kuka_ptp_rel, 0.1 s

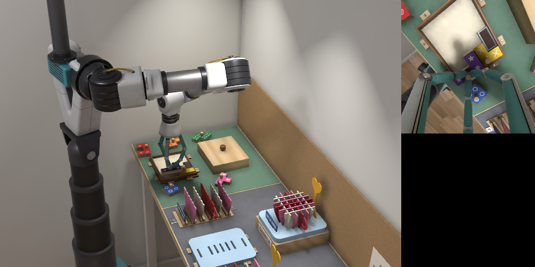R joints 95 27 -127 118 -103 57 -7, 327 -66 62, 0 0 -100, 16 -99 0, 8, tips 0 -10 198, 9 5 199, -9 5 199. Torso joints 473. Base. Camera -688 -1647 1375, 50 69 -53, 81 -59 0

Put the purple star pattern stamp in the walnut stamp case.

GRIP(0.0)
